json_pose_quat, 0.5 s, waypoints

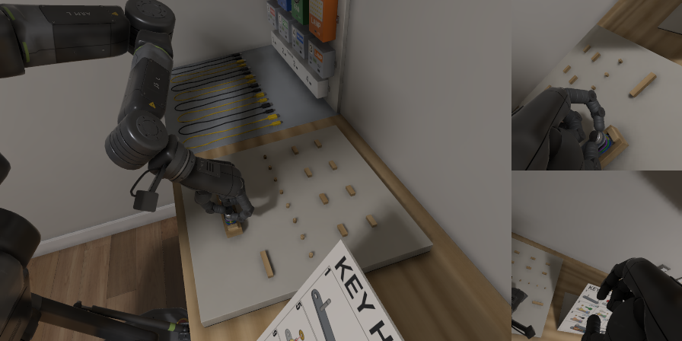R 298 46 563, 0 0 -100, 100 0 0, 11, tips 18 29 106, 17 65 108, 6 44 74, -10 40 66, -21 39 60. L 370 150 67, 0 1 -100, -100 -9 0, 0, tips 8 -36 106, 27 -57 108, 7 -45 70, -9 -41 63, -22 -40 57. Base. Camera 472 -204 533, -8 71 -70, 99 -1 -12
{"right": {"position": [0.298, 0.046, 0.563], "rotation": [0.001, 0.707, 0.707, -0.002], "gripper": 0.011, "thumb": [0.018, 0.029, 0.106], "index": [0.017, 0.065, 0.108], "middle": [0.006, 0.044, 0.074], "ring": [-0.010, 0.040, 0.066], "little": [-0.021, 0.039, 0.060]}, "left": {"position": [0.370, 0.150, 0.067], "rotation": [0.002, -0.739, 0.673, 0.003], "gripper": 0.000, "thumb": [0.008, -0.036, 0.106], "index": [0.027, -0.057, 0.108], "middle": [0.007, -0.045, 0.070], "ring": [-0.009, -0.041, 0.063], "little": [-0.022, -0.040, 0.057]}, "base": [0.000, 0.000, 0.000]}

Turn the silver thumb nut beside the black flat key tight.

{"right": {"rotation": [0.000, 0.707, 0.707, 0.000], "thumb": [0.018, 0.028, 0.106], "index": [0.018, 0.066, 0.108], "little": [-0.020, 0.039, 0.060]}, "left": {"position": [0.371, 0.151, 0.067], "gripper": 0.008, "thumb": [0.019, -0.031, 0.106], "index": [0.017, -0.063, 0.108], "middle": [0.007, -0.045, 0.069], "ring": [-0.009, -0.041, 0.062], "little": [-0.021, -0.040, 0.056]}}
